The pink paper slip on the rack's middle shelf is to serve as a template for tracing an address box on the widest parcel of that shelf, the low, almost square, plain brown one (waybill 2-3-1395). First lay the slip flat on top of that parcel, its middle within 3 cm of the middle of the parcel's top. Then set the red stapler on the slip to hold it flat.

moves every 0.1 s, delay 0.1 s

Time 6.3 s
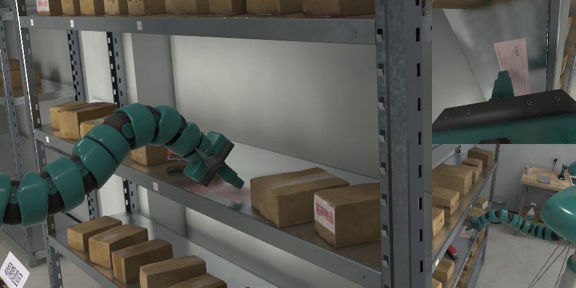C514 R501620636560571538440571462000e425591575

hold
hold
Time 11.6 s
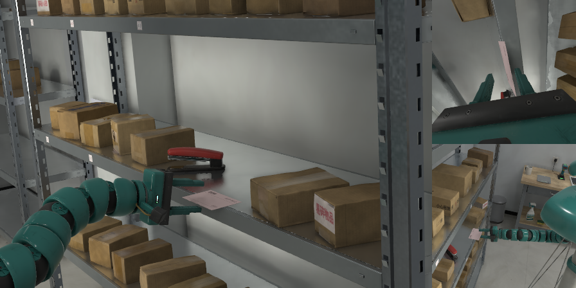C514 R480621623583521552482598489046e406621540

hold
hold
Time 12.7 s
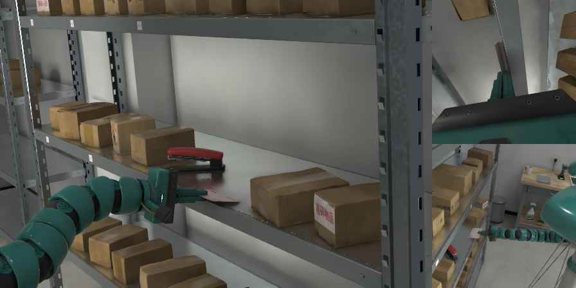C514 R481620624583522552482598489000e407620542

hold
hold
R501489500
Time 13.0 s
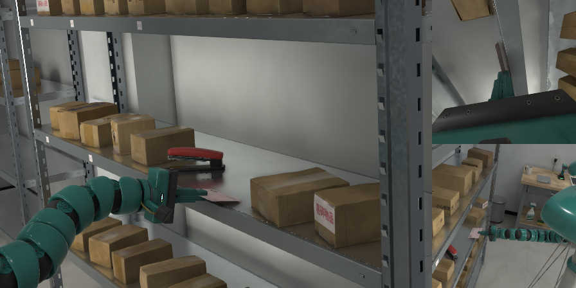C514 R481620624583522552482598489000e407620542

R503476500499501502500
R507463500498502503500
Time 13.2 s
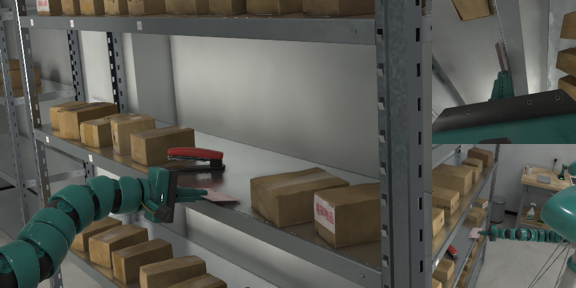C514 R482618624583522552481598489000e409617542

R511456498498503504500e521464507
R520457491497504506500
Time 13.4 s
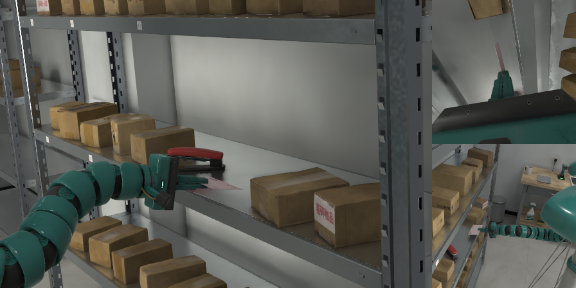C514 R484609624583525550478597487000e413610543

R529460484496505507500
R537471478495506508500
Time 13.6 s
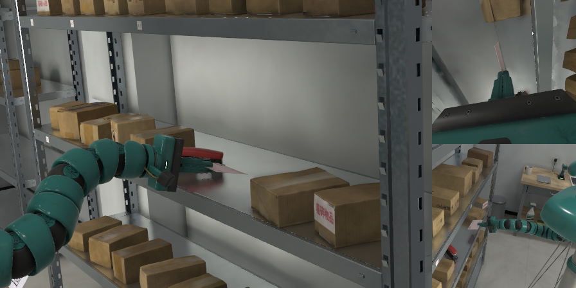C514 R487602622583528548475596487000e416606544

R542481473495506509500
R545488470495506509500
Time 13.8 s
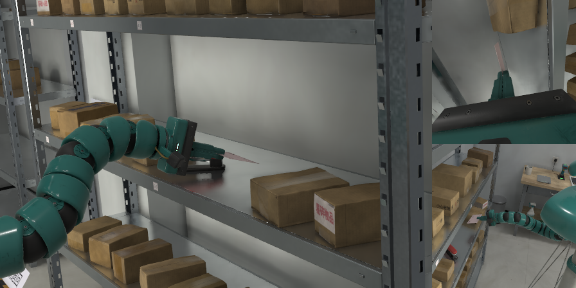C514 R495596617583535543469594485000e421599545

R545495468495507509500
R539497473496506507500
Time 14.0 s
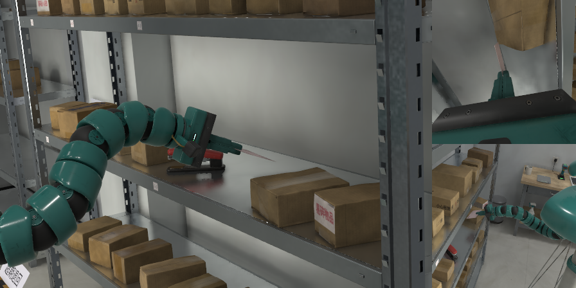C514 R506593609582544537460590483000e429592546

R534500476497505506500
R531504479497504505500
